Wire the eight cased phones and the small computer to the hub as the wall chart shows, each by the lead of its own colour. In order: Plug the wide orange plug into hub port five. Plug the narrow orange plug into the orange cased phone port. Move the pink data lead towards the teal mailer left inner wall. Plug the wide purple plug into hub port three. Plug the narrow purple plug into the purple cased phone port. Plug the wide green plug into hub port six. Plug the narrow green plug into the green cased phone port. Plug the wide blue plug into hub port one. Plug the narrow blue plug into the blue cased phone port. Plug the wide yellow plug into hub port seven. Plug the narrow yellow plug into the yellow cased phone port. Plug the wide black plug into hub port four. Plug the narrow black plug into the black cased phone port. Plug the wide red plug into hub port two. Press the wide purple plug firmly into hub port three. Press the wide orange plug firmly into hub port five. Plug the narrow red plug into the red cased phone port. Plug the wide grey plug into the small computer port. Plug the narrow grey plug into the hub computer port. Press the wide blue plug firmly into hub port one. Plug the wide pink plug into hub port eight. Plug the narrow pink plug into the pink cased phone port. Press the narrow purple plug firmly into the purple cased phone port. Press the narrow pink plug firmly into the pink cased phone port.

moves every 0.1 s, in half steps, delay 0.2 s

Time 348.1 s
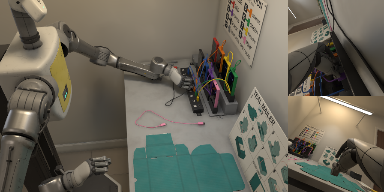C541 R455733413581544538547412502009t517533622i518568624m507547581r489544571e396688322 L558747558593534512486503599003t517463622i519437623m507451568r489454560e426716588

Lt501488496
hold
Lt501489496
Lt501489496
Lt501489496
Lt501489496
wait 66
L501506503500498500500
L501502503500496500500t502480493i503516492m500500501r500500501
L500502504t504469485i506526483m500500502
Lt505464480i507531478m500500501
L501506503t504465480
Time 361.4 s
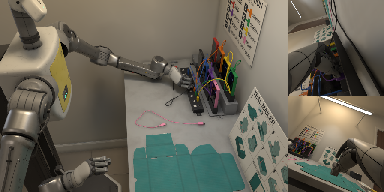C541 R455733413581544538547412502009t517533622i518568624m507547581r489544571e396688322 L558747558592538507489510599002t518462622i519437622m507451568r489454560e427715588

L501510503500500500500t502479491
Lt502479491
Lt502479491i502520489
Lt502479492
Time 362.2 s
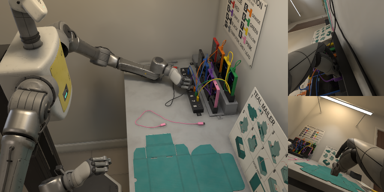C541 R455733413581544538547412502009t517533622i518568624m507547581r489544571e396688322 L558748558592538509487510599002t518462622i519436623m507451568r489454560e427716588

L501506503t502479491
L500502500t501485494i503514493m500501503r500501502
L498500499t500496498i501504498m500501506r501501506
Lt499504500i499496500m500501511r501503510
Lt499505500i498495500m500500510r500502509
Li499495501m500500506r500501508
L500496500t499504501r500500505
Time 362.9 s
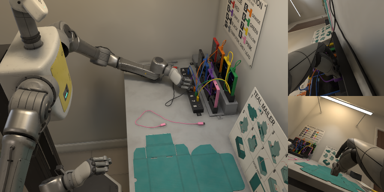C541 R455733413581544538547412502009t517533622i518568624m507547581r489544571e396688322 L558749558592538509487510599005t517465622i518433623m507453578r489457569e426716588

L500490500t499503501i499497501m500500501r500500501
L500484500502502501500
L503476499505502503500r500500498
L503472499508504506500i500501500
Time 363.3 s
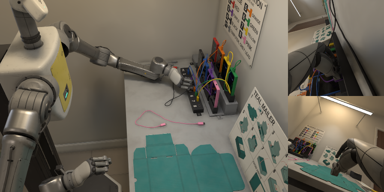C541 R455733413581544538547412502009t517533622i518568624m507547581r489544571e396688322 L558748558592538508487510599010t517468622i518430624m507453580r489457573e426716588

L502472501506506505500i500502500
L504478502504506506500t500501500
L503486499t500499500
L500492500
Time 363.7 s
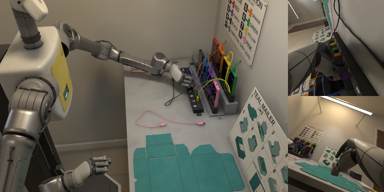C541 R455733413581544538547412502009t517533622i518568624m507547581r489544571e396688322 L558743557591542507490504599011t516469623i518431624m507453580r489457572e429707595

hold
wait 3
L498496499t500498500i500502500
Lt501495500i501505500
Lt501494500i501506500
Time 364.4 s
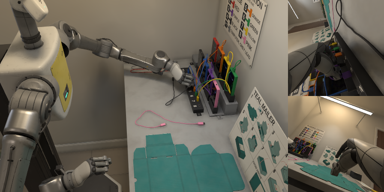C541 R455733413581544538547412502009t517533622i518568624m507547581r489544571e396688322 L559742558590542507491504599010t517468623i518431624m507453580r489457572e430706596

Lt501494500i501506500
Lt501496499i501505498
Lt502485494i503516492m500500498r500499497
L499502502t502482492i504519489m500500496r500500497
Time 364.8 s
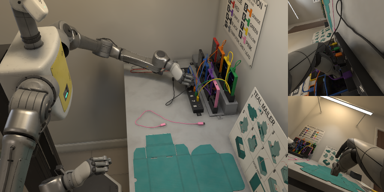C541 R455733413581544538547412502009t517533622i518568624m507547581r489544571e396688322 L559742557590542507491504599001t518461623i519436625m507453580r489457572e430706596

L499506502t501489496i502511495r500500497
L498512499t501491497i502508496m500500497r500500497
L498516499t501490497i502510495m500500497r500500497
L498520499t501488496i502512494m500500497r500500497
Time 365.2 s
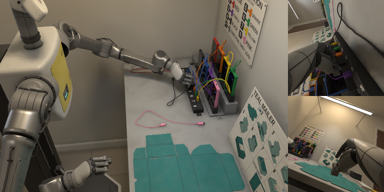C541 R455733413581544538547412502009t517533622i518568624m507547581r489544571e396688322 L559741558590542507490504599000t519457620i520442622m507453577r489457569e430706596

L499522502t501487495i502513493m500500497r500500497
L499526502t501486495m500500497r500499497
L499524502t501487495m500500497r500499497
L494526499t501489496i501511494m500500497r500499497
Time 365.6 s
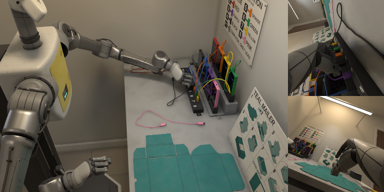C541 R455733413581544538547412502009t517533622i518568624m507547581r489544571e396688322 L559742558591542507491504599000t519457621i521441622m507453573r489456564e431707594

L494530499t501490496i501510495m500499497r500499498
Lt500490497i500509496
Lt501491497r500498499
Lt500490497m500499499
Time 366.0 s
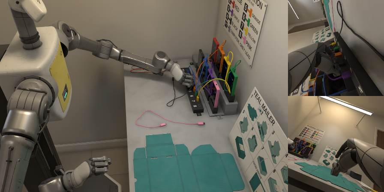C541 R455733413581544538547412502009t517533622i518568624m507547581r489544571e396688322 L559743557591542507490505599000t518457621i521442622m507452569r489455561e431708594

Lt501490497
Lt501491497i502507496
Lt500491498i501507497
Lt500492498i501506497
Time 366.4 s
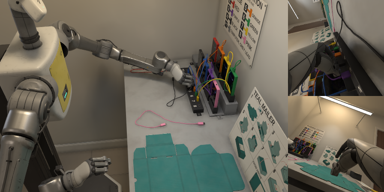C541 R455733413581544538547412502009t517533622i518568624m507547581r489544571e396688322 L559743558591542507491504599000t518458621i520442622m507451568r489453560e431707594

L496516500t501492498
L498504499t500492498
L498500499t500493498i501505497
L498500499t500494498i501504498
Lt500495499
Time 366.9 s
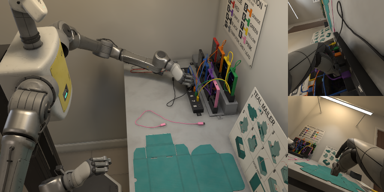C541 R455733413581544538547412502009t517533622i518568624m507547581r489544571e396688322 L559743558590543507491504599000t518458622i519442623m507451568r489453560e431706595

Lt500496499i500503499
Lt500496499
Lt500498499i500501499m500500502r500501502
Lt499503500i499497500m500503505r500503506
Lt499507500i499493500m500501510r500502506
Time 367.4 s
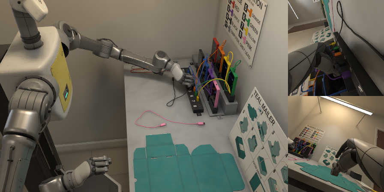C541 R455733413581544538547412502009t517533622i518568624m507547581r489544571e396688322 L559743558590542507491504599000t518458622i519441623m507451568r489453560e430707595

Lt499507501i499492501m500501506r500503508
Lt499506501m500500504r500501506
Lt499505500m500500502
Lt499505500m500500502
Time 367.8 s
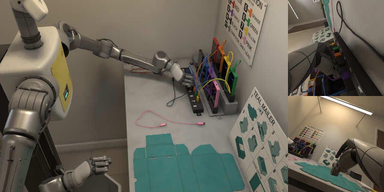C541 R455733413581544538547412502009t517533622i518568624m507547581r489544571e396688322 L559743557590542507491504599004t517463622i518434624m507453576r489457568e430707595

Lm500500502
Lm500500502
Lm500500502
hold
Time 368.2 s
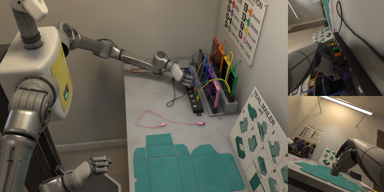C541 R455733413581544538547412502009t517533622i518568624m507547581r489544571e396688322 L559743557590542507490504599008t517467622i518432624m507454578r489457571e430707595

hold
Lt500502501
L497498501
L489494499
L478490499t500501501
L470486497502492496500t500499500
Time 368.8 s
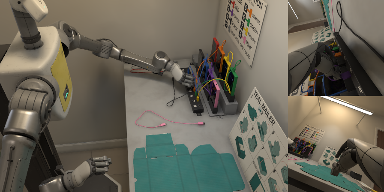C541 R455733413581544538547412502009t517533622i518568624m507547581r489544571e396688322 L558743557590542507490504599009t517468623i518432624m507454579r489457571e430707596

L469486496503482493500t500498500
L472492494505470489500t500498499
L480496495506460487500
L481498498509456486500
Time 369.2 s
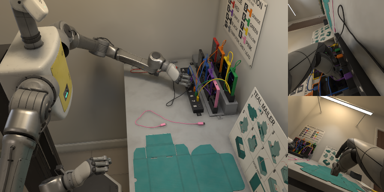C541 R455733414581544538547412502009t517533622i518568624m507547581r489544571e396688322 L553740557590538519478503598008t517467623i518432624m507454579r489457571e423706599

L479496501512456488500
L479496503519458493500
L477498507525460503500
L478500510533464515500
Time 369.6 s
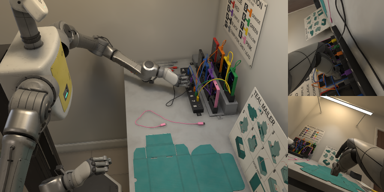C541 R455733413581544538547412502009t517533622i518568624m507547581r489544571e396688322 L549740559582528549449497586007t517466622i518432624m507454580r489457571e425703601

L480502510537468529500
L482502511541476539500
L482502509540486547500
L485500508537492553500
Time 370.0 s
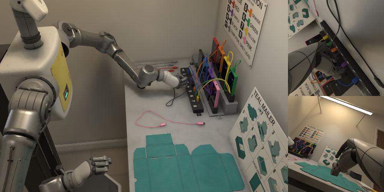C541 R455733413581544538547412502009t517533622i518568624m507547581r489544571e396688322 L544740562564525573435467568007t517466622i518432624m507454580r489457571e435697600

L487502509535498554500
L491502509532504555500i500501500
L492500512529508556500
L492498512524510558500
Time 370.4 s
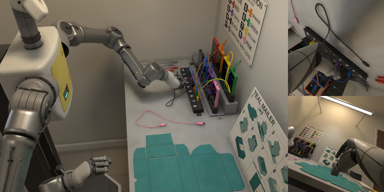C541 R455733413581544538547412502009t517533622i518568624m507547581r489544571e396688322 L541741564553526580454429554007t517466622i518432624m507454580r489457571e447689598

L492498512521514558500e553448485
L494498513519516558500e550448483
L494500513517518559500
L491502514512522559500
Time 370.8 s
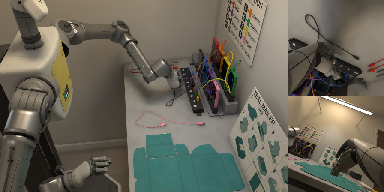C541 R455733413581544538547412502009t517533622i518568624m507547581r489544571e396688322 L539741567550533580492409542007t517466622i518433624m507454580r489457571e457678596

L491504514506524558500
L491506514502524556500
L491506514500526557500
L493506514496528556500
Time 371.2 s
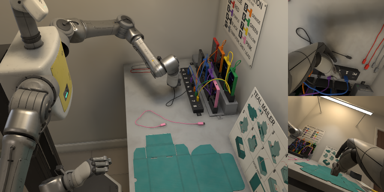C541 R455733413581544538547412502009t517533622i518568624m507547581r489544571e396688322 L537743570546547575536412532007t517466622i518433624m507454580r489457571e464671592

L495506515493528554500
L494506517488528554500
L494504517486530553500
L496504518483530551500
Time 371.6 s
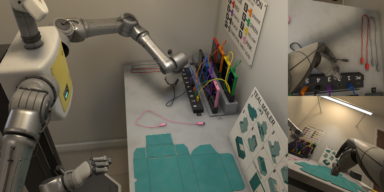C541 R455733413581544538547412502009t517533622i518568624m507547581r489544571e396688322 L535746573538567564573436523007t517466622i518433624m507454580r489457571e469667588

L496506518477530549500
L497508516474530547500
L496510518471530544500
L495510515469528538500
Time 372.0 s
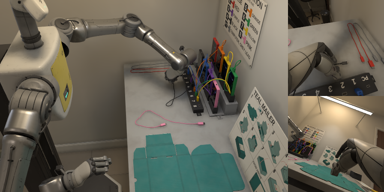C541 R455733413581544538547412502009t517533622i518568624m507547581r489544571e396688322 L534748576522587544595470511007t517466622i518433624m507454580r489457571e474667583

L493508514471524533500
L492504507477518527500
L494502504483514518500
L496500503489508510500
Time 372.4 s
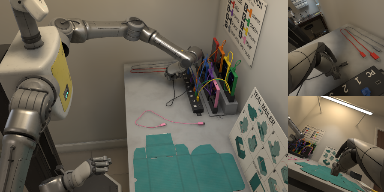C541 R455733413581544538547412502009t517533622i518568624m507547581r489544571e396688322 L532751577505597522600496498007t517466622i518433624m507454580r489457571e477669577

hold
hold
hold
hold
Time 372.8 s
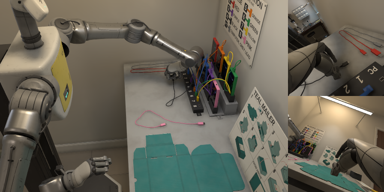C541 R455733413581544538547412502009t517533622i518568624m507547581r489544571e396688322 L532751577501599517600500494007t517466622i518433624m507454580r489457571e478670575

L496498503
hold
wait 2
L499512511500498500500
L501524521500496500500
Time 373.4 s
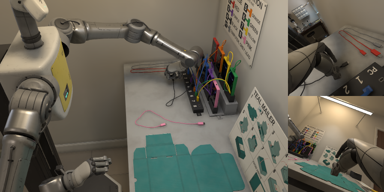C541 R455733413581544538547412502009t517533622i518568624m507547581r489544571e396688322 L532751578501599517600500494007t517466622i518433624m507454580r489457571e478670575

L502528519500496500500
L499526511
L498524504
L497524501
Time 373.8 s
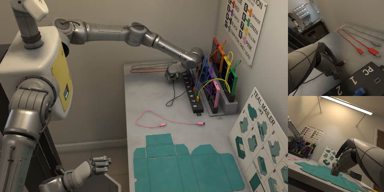C541 R455733413581544538547412502009t517533622i518568624m507547581r489544571e396688322 L532757581500599517600501497007t517466622i518433624m507454580r489457571e479674571

L497520501
Li500500501
L498518499t500493499i501506498m500499499r500500498
Lt501486496i502513495m500500497r500500497
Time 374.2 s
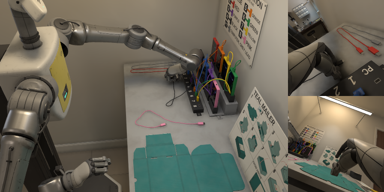C541 R455733413581544539547412502009t517533622i518568624m507547581r489544571e396688322 L532758581500598517600500497006t517466621i519434622m507454580r489457571e480675569

Lt502478492i504520490m500500496r500500497
Lt503471487i505525484r500500497
Lt503470487m500500497r500500497
Lt503470487m500500497r500500497
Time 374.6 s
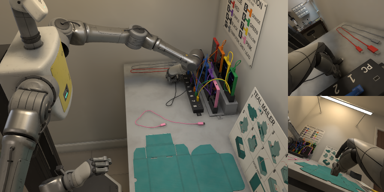C541 R455733413581544538547412502009t517533622i518568624m507547581r489544571e396688322 L533758581501598517600500497000t518461619i520442618m507453576r489457568e480675569

Lt503473488i505521487m500500497r500500497
Lt502476490i504519488m500500497r500499497
L495510502t501479492i503517490m500500497
L495498502t501482494i503515493m500499498
